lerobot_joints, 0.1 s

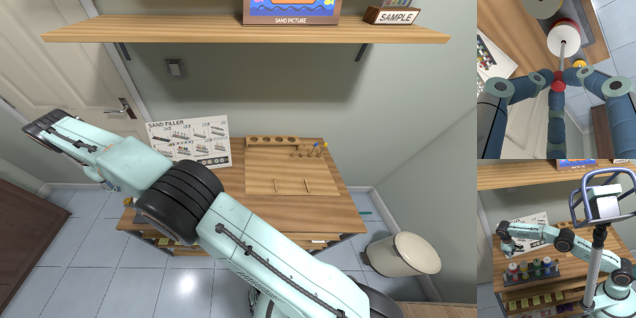R joints -63 57 37 -9 82 -57, 343 606 290, 10 0 -99, -50 86 -5, 12, tips 0 -12 147, 13 8 146, -13 7 147. Torso joints 320. Base. Head 0 50. Camera 45 210 768, 64 0 -76, 0 -100 0
{"j1.pos": -62.8, "j2.pos": 56.5, "j3.pos": 36.5, "j4.pos": -8.8, "j5.pos": 82.4, "j6.pos": -56.7, "grip.pos": 8, "thumb_x.pos": 0.0, "thumb_y.pos": -11.7, "thumb_z.pos": 146.8, "index_x.pos": 13.0, "index_y.pos": 7.7, "index_z.pos": 146.1, "middle_x.pos": -12.8, "middle_y.pos": 7.4, "middle_z.pos": 146.6, "t1.pos": 320.4, "forward.pos": 0.0, "left.pos": 0.0, "turn_left.pos": 0.0, "pan.pos": 0.0, "tilt.pos": 49.9}

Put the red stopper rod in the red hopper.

{"j1.pos": -62.8, "j2.pos": 56.6, "j3.pos": 37.2, "j4.pos": -8.8, "j5.pos": 81.7, "j6.pos": -56.6, "grip.pos": 0, "thumb_x.pos": 0.0, "thumb_y.pos": -7.1, "thumb_z.pos": 144.7, "index_x.pos": 7.5, "index_y.pos": 4.1, "index_z.pos": 143.1, "middle_x.pos": -7.6, "middle_y.pos": 4.4, "middle_z.pos": 144.4, "t1.pos": 320.4, "forward.pos": -0.1, "left.pos": 0.2, "turn_left.pos": 0.0, "pan.pos": -0.2, "tilt.pos": 49.9}
